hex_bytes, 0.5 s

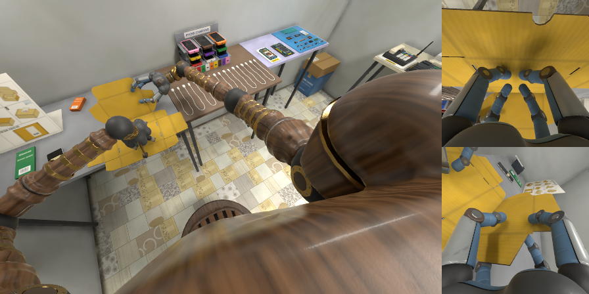R -448 578 647, -85 26 -45, -49 -11 87, 60, tips 0 -40 179, 43 9 179, 0 40 179, -42 -19 177. L -411 648 426, -25 86 45, -32 37 -87, 29, tips 0 24 178, 25 -1 179, 0 -25 179, -25 0 179. Base. Head -26 61. Camera 1496, 0 87 49, 100 0 0

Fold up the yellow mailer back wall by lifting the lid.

7B180280C7F780D889B218008008007DC7B97F6800800800822880817800800800800800800C1E8007EF7FF800800800800800800800800800800800800800800
